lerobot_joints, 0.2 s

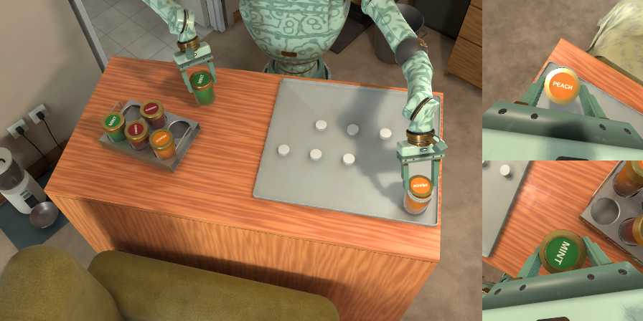R joints 144 58 -124 121 -98 68 2, 506 -219 124, 34 26 -90, 61 -79 0, 74. L joints 93 36 -47 45 72 -92 -134, 751 466 115, 53 19 -83, 32 -95 -1, 66. Torso joints 235. Base. Camera 1493 249 1297, -51 -20 -84, -23 97 -9
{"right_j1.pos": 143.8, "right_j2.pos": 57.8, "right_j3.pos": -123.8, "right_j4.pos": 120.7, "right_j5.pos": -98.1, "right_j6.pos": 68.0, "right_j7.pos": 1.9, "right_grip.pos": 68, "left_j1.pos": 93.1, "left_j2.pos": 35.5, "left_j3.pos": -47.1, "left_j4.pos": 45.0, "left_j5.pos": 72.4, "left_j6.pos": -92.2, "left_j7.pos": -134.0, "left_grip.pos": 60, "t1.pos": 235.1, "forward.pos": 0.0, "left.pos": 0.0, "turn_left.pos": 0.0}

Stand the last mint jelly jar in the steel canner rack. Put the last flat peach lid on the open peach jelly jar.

{"right_j1.pos": 144.8, "right_j2.pos": 64.3, "right_j3.pos": -122.8, "right_j4.pos": 121.6, "right_j5.pos": -111.2, "right_j6.pos": 79.1, "right_j7.pos": 19.4, "right_grip.pos": 58, "left_j1.pos": 93.9, "left_j2.pos": 33.9, "left_j3.pos": -47.5, "left_j4.pos": 40.7, "left_j5.pos": 71.3, "left_j6.pos": -89.6, "left_j7.pos": -136.6, "left_grip.pos": 53, "t1.pos": 236.3, "forward.pos": -0.1, "left.pos": 0.0, "turn_left.pos": 0.0}
